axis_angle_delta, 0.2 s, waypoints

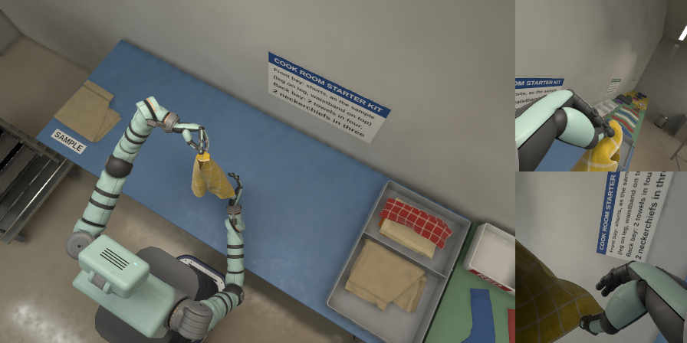R 535 -47 295, 15 75 64, 97 -22 4, 42, tips 12 12 105, 18 66 105, 3 66 106. L 489 -34 672, -54 -77 -34, -80 59 -6, 0, tips 10 -40 101, 17 -33 102, 2 -44 108. Base. Camera 203 -425 1707, 28 19 -94, 51 -86 -2

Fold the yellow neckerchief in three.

right position: 0.1 0.8 0.7; thumb: 0.0 0.0 -0.1; index: 0.0 0.0 0.0; middle: 0.0 0.0 0.0
left position: 0.0 0.0 0.0; thumb: 0.8 -2.5 -1.6; index: -0.3 1.5 -1.0; middle: 0.2 1.7 -1.0
base: 0.0 0.0 0.0
